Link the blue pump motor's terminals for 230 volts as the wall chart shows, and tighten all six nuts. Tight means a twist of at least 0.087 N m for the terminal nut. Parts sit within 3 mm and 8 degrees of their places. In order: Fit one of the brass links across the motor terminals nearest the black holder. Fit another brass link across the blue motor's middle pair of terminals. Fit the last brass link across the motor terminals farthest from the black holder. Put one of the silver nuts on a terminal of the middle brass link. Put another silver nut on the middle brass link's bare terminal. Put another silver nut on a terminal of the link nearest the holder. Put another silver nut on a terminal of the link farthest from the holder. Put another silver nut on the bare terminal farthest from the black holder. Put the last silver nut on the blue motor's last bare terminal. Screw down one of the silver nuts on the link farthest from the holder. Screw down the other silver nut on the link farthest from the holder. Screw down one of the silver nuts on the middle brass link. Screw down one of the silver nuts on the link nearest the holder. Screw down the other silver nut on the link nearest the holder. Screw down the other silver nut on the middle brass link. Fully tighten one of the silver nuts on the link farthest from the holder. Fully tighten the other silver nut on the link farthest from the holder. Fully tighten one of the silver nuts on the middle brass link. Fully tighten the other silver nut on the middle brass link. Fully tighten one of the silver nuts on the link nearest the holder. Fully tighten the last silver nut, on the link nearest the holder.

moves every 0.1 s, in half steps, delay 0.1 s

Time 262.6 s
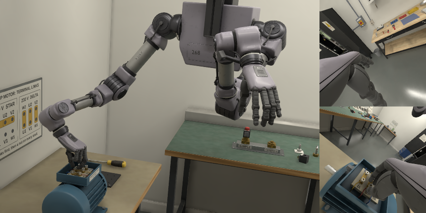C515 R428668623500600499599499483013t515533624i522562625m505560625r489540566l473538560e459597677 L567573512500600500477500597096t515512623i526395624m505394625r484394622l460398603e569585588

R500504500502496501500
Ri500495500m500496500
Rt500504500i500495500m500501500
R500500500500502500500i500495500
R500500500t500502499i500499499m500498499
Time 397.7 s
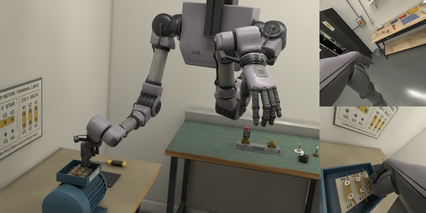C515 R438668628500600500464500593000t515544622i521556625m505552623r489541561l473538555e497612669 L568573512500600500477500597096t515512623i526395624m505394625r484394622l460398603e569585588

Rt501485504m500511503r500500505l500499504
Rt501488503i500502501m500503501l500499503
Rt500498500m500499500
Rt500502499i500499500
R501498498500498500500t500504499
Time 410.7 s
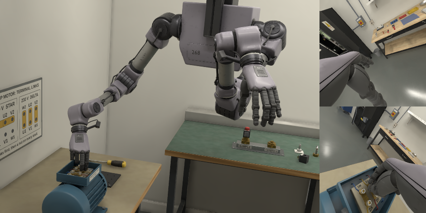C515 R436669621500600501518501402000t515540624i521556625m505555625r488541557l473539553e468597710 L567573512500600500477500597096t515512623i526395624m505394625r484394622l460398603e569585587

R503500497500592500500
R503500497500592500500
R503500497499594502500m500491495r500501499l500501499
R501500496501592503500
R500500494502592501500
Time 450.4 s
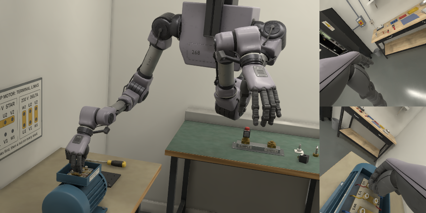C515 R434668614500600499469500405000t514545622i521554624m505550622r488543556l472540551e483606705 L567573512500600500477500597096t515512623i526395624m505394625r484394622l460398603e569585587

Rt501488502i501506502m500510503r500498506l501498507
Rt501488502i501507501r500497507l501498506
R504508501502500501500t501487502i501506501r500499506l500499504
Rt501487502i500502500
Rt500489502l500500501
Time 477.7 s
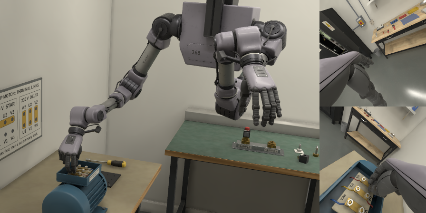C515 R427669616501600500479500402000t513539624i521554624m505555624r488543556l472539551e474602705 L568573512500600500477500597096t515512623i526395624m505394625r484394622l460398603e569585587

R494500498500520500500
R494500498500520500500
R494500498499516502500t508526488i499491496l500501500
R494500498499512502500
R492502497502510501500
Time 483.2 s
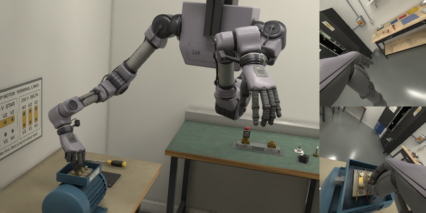C515 R428669623500600500568500427001t515539623i521556624m505554624r489540563l473537556e459596697 L567573512500600500477500597096t515512623i526395624m505394625r484394622l460398603e569585587

R503500499498542499500t502516494i499492497r500500497l500500498
R503500499498542499500l500500498
R503500499500542500500t502517494i499492497m500491496r500501497l500501498
R503500499500542500500l500501498
R503500499500542500500
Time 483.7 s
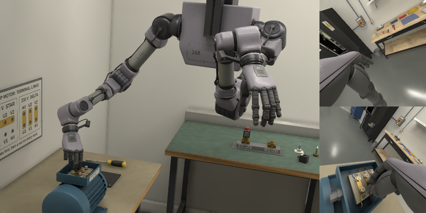C515 R429669623500600500535500406000t515539624i521556624m505554624r488541558l473538553e462595707 L567573512500600500477500597096t515512623i526395624m505394625r484394622l460398603e569585587

R501500498500542500500r500501498l500501499
R501502498500540500500
R501502498500542500500
R501502498499542502500t502518493m500493496r500501500l500501499
R501502498499542502500
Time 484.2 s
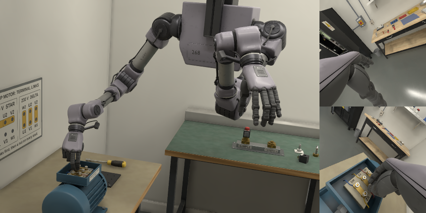C515 R429669623500600500497500400000t515539624i521556625m505553625r488542556l473539552e469597712 L567573512500600500477500597096t515512623i526395624m505394625r484394622l460398603e569585587

R501500498500542500500
R501502498500542500500
R501502498499542502500
R500502500499542502500
R500502500500542500500t506517493m500491495
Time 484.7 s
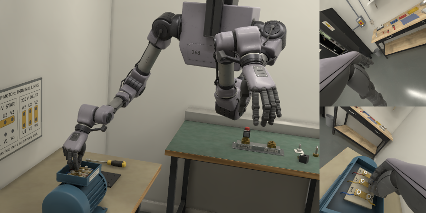C515 R429669623500600500459500409000t513540624i521555624m505555625r488543556l472540551e479602713 L568573512500600500477500597096t515512623i526395624m505394625r484394622l460398603e569585587

R501504498502542501500t506514494i500495498m500492496
R501508498502542501500t503511495i500496498
R501508498500542500500t503512495i500495498m500495498
R502508501500542500500t503513495
R503508499502542501500
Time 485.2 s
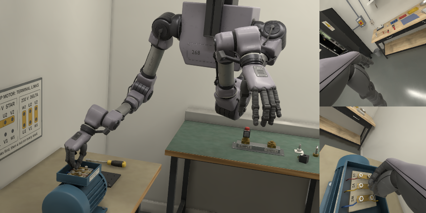C515 R429668623500600499427499431000t513544622i521553623m505550623r488543556l472540551e489606709 L567573512500600500477500597096t515512623i526395624m505394625r484394622l460398603e569585588

R501508498503542499500
R501508498501542498500
R501508498500544500500
R501508498502544501500
R501508498502542501500
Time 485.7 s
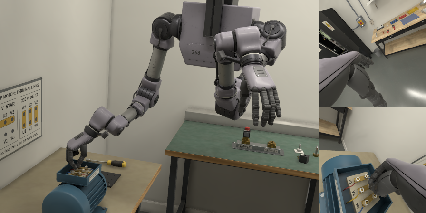C515 R429668623500600499406500465000t513545622i521553623m505549623r488543556l472540551e496610701 L567573512500600500477500597096t515512623i526395624m505394625r484394622l460398603e569585588

R501508498500542500500
R501508498501542498500
R501508498503542499500t501493503i500503502m500501502r500497510l501498509
R501508498503542499500t502499501i500503501m500501501l501498508
R501508498500542500500t502507498i500499500m500497499r500498505l500499504
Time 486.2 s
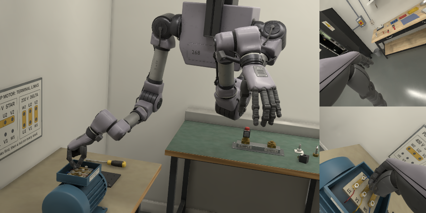C515 R429668622500600499400500503000t514544622i521553624m505550624r488542558l473539553e499612690 L567573512500600500477500597096t515512623i526395624m505394625r484394622l460398603e569585588

R503510499500540500500t503514494i499493497m500494496r500501497l500500498
R501510498503538499500r500500497
R498508499503530499500r500500497l500500498
R498508499501522498500r500500497l500500498
R498508499500514500500l500500498
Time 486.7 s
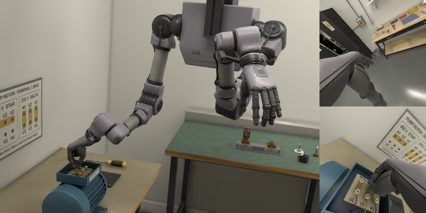C515 R429668622500600500407500537000t513545622i521554624m505548623r489540561l473538555e499613681 L568573512500600500477500597096t515512623i526395624m505394625r484394622l460398603e569585588

R498508499500508500500r500501497l500501498
Ri500495498l500501498
Rt502507497i500498499m500499499r500500501l500500501
Rt501496500i500503500m500506501r500499505l500499504
Rt501488502i501507501m500511502r500499508l500500506
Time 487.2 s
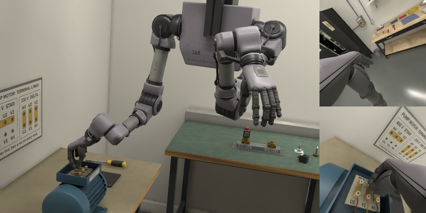C515 R429668622500600499410500544000t514545622i521554624m505549623r488541558l473539553e498613679 L568573512500600500477500597096t515512623i526395624m505394625r484394622l460398603e569585587

Rt501487503m500510502l500500505
Rt501486503r500500504l500500503
Rt502487503
Rt501490502m500501500
R498498499t500499500
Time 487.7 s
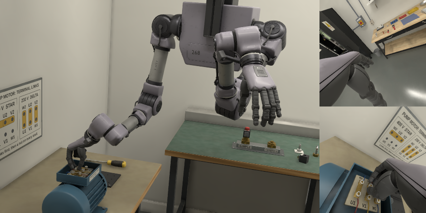C515 R429669622500600499410500543014t515532624i522561625m505560625r489540566l473538559e498613679 L568573512500600500477500597096t515512623i526395624m505394625r484394622l460398603e569585587

R500496500t499501500
R502494501
R500490500t500502500
R499488502t500502500
R495488513
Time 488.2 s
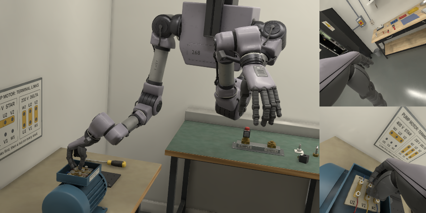C515 R429668622500600499410500543015t515531625i522561625m505561625r489540566l473538559e498613679 L568573512500600500477500597096t515512623i526395624m505394625r484394622l460398603e569585587

R490490526
R486494533
R488498532
R493498519
hold
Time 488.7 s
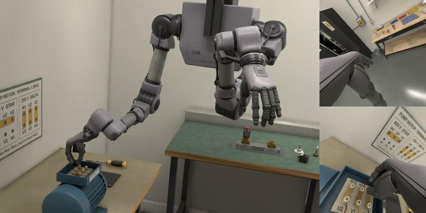C515 R426666628500600499410500543013t515533624i522561625m505561625r489540566l473538559e496612686 L567573512500600500477500597096t515512623i526395624m505394625r484394622l460398603e569585587

hold
hold
R504502495502494501500
R507502486500486500500
R511502476500476500500
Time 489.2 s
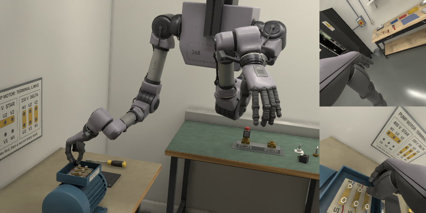C515 R426665629500600500409500542013t515533624i522561625m505561625r489540566l473538559e496612686 L567573512500600500477500597096t515512623i526395624m505394625r484394622l460398603e569585587

R510500474500468500500
R511500476500462500500
R509502482500458500500
R505502491500448500500
R502500501500434500500
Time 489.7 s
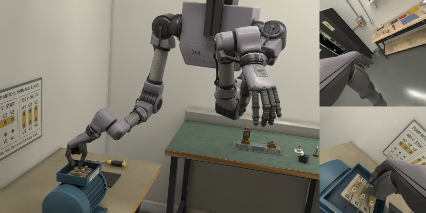C515 R429666623500600500401500512013t515533624i522561625m505561625r489540566l473538559e499613688 L567573512500600500477500597096t515512623i526395624m505394625r484394622l460398603e569585587

R501500504498416499500
R501500504498404499500
R499498504498398499500
R497498503498396499500
R497498503498398499500
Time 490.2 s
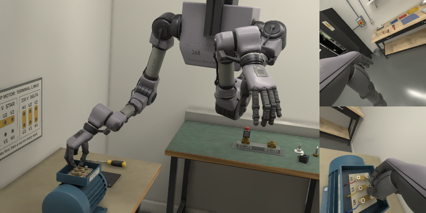C515 R429666623500600500422500438013t515533624i522561625m505561625r489540566l473538560e490607708 L568573512500600500477500597096t515512623i526395624m505394625r484394622l460398603e569585587

R497500501501396498500
R497500501501396498500
R496498501499396497500
R496496501499396497500
R497496497499400497500
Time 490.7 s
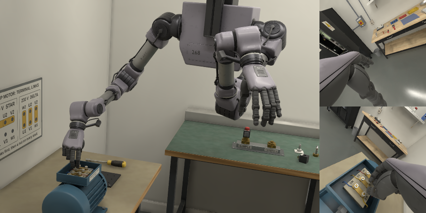C515 R429666624499600501507501400013t515533624i522561625m505561625r489540566l473538560e466594713 L567573512500600500477500597096t515512623i526395624m505394625r484394622l460398603e569585587

R501498496499410497500
R501500498501422496500
R502504501501440496500
R503506499501454498500
R502510501503468499500
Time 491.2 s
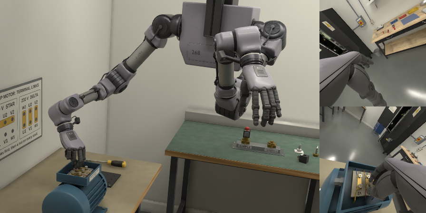C515 R428667623500600499574500433013t515533624i522561625m505561625r489540566l473538560e458595696 L567573512500600500477500597096t515512623i526395624m505394625r484394622l460398603e569585588

R500512500503480499500
R500510500500490500500
R500506500500496500500
hold
hold
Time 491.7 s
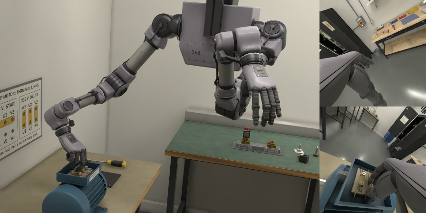C515 R429669623500600500585500447013t515533624i522561625m505561625r489540566l473538560e459596688 L567573512500600500477500597096t515512623i526395624m505394625r484394622l460398603e569585587

hold
Rt500502500i500499500m500498500
Rt500505500i500496500m500495500
R499500502500502500500t500505500
Rt500505500i500496500m500495500
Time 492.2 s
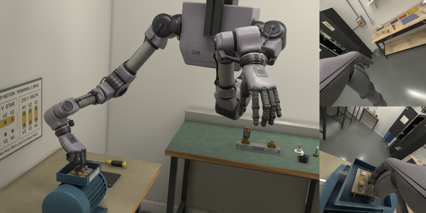C515 R429669623500600500585500447008t515536625i521559625m505558625r489540566l473538560e459596688 L567573512500600500477500597096t515512623i526395624m505394625r484394622l460398603e569585587

R500500500500506500500t500505500i500496500m500499500
R500502500500512500500t500500499i500496500
R502502501500520500500t500505498i500499499m500497498
R502500501500528500500t501512496i500496498m500493497r500500498l500500498
R500500500500536500500t502519493i499493497m500490496r500500497
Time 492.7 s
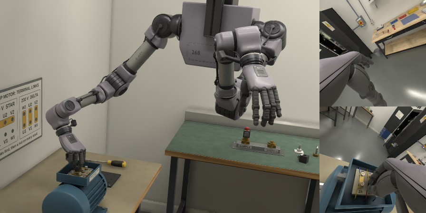C515 R429669623500600500578500437004t515537624i521556625m505556625r489540566l473538559e459596691 L568573512500600500477500597096t515512623i526395624m505394625r484394622l460398603e569585587

R500500500500540500500t502515495i500495498m500493497l500500497
R500500500500542500500i500494498m500492497r500500497
R501502498500542500500t503514495m500492496r500500497l500500498
R501502498499542502500t504513495i500495498l500500498
R500502500497542501500t504515494m500491495r500500497l500500498
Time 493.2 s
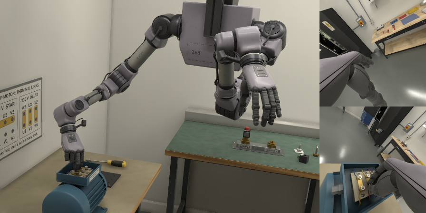C515 R429669623500600501549500413001t513539624i521555625m505556626r489540561l473538556e460595702 L567573512500600500477500597096t515512623i526395624m505394625r484394622l460398603e569585587

R500502500498544499500t505518493i500494498m500490495l500500498
R498502499500544500500t505520493m500489495r500501497l500501498
R498502499499542502500t502517493i500494498m500488494l500501498
R498504499499542502500t500512495i500496498r500501498l500501498
R502508501500542500500t500512495m500494497r500501499
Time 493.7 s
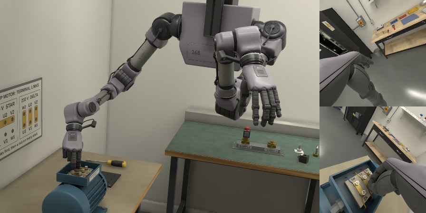C515 R429668623500600499511499401000t517545622i521553624m505551624r488541557l473539553e465595711 L567573512500600500477500597096t515512623i526395624m505394625r484394622l460398603e569585587

R502508501502542501500
R502508501502544501500t501514494i499494498m500495497r500501499l500501499
R502508501500542500500r500501499
R502508501500542500500
R502508501502542501500
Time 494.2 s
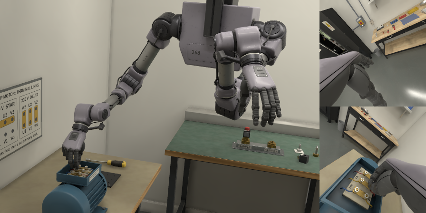C515 R429668623500600499472499404000t515545622i521554624m505550623r488543556l472540551e474599714 L567573512500600500477500597096t515512623i526395624m505394625r484394622l460398603e569585587

R502508501502542501500
R502508501502544501500m500496498
R502508501502542501500
R500508500502544501500
R500508500502544501500
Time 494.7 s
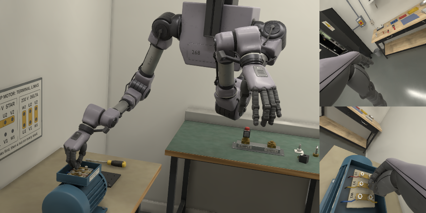C515 R429668623500600499437500422000t515545622i521554624m505550623r488543556l472540551e484604711 L567573512500600500477500597096t515512623i526395624m505394625r484394622l460398603e569585587

R501508498502544501500
R501508498502542501500
R501508498502542501500
R501508498502544501500
R501508498500544500500
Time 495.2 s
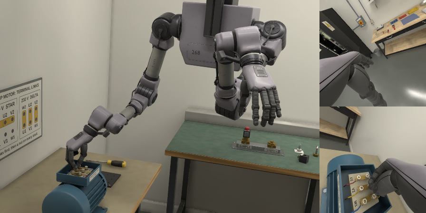C515 R429668623500600500412500452000t515545622i521554624m505550623r488543556l472540551e493609704 L567573512500600500477500597096t515512623i526395624m505394625r484394622l460398603e569585588

R501508498500544500500
R501508498503542499500
R501508498503542499500
R500508500503542499500
R500508500502542501500
